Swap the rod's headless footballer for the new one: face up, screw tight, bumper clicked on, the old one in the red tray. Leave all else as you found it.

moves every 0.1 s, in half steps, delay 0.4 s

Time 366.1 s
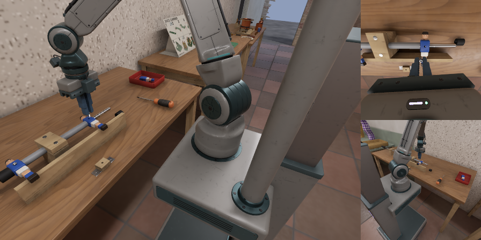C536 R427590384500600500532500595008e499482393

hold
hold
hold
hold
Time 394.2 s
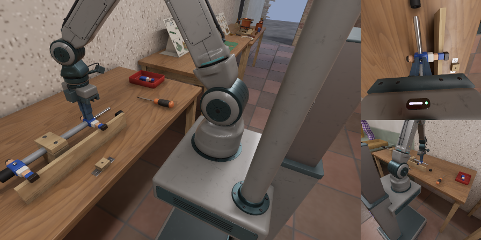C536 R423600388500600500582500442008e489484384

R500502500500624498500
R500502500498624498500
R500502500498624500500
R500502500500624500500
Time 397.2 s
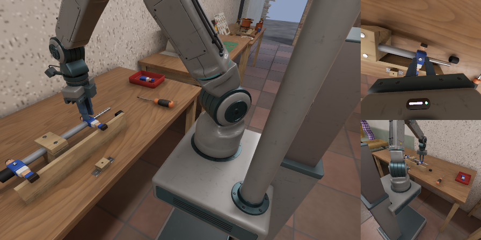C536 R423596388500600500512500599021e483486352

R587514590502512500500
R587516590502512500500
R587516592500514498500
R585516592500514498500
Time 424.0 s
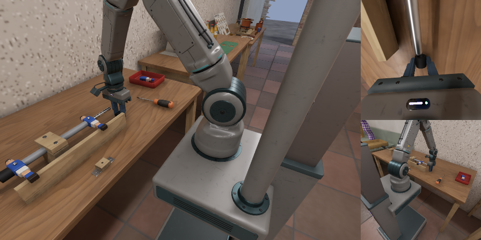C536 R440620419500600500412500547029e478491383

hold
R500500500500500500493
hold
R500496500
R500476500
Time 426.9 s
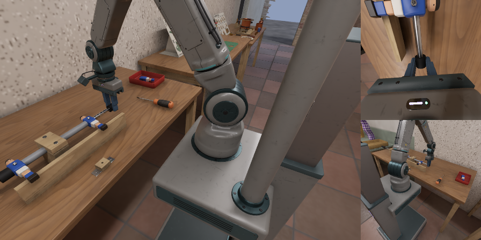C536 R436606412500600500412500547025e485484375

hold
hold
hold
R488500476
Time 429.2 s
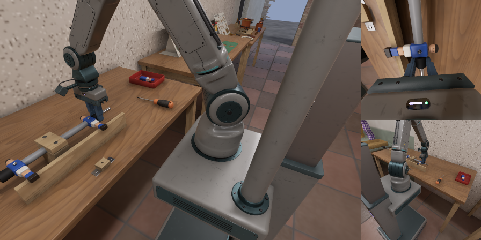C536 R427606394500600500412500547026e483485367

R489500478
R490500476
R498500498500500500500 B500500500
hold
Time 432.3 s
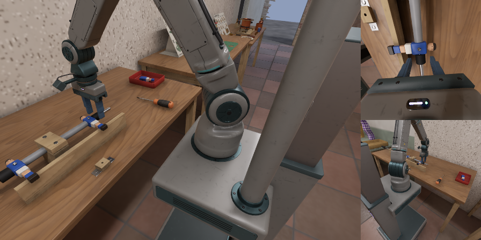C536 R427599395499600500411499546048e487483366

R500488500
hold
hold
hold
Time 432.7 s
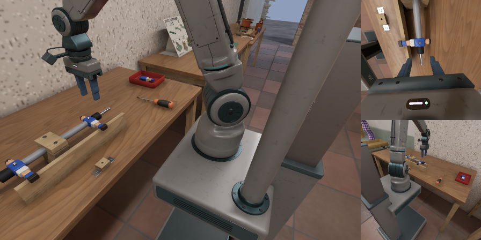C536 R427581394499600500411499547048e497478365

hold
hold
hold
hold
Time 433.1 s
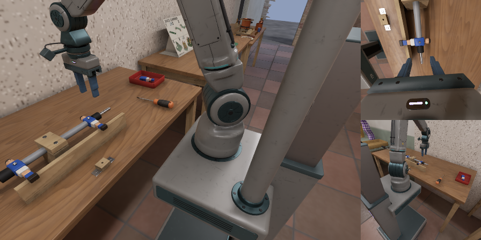C536 R427579394499600500412500547048e498477365

hold
hold
hold
hold
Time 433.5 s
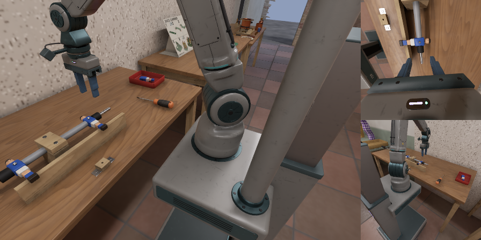C536 R427579394500600500412500547048e498477365

hold
hold
hold
hold
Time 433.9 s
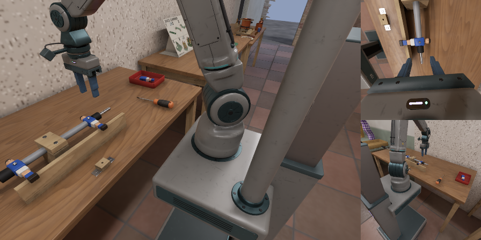C536 R427579394500600500412500547048e498477365

done
